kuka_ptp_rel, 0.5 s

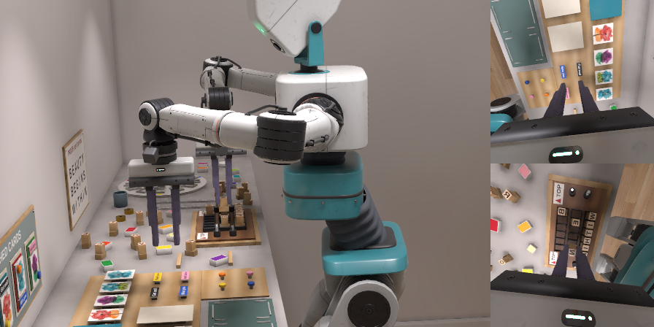R joints 101 20 -95 123 98 -83 4, 298 -31 914, 0 0 -100, -99 -14 0, 17. L joints 127 81 -120 119 -82 93 -44, 359 380 943, 0 0 -100, 99 15 0, 31. Torso joints 326. Base. Camera 24 1797 1422, 11 -97 -22, -99 -11 -4

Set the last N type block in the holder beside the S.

R: PTP_REL {A1 -1.71, A2 -0.48, A3 -1.77, A4 0.04, A5 -2.65, A6 1.18, A7 0.56}
R: GRIP(11.6)
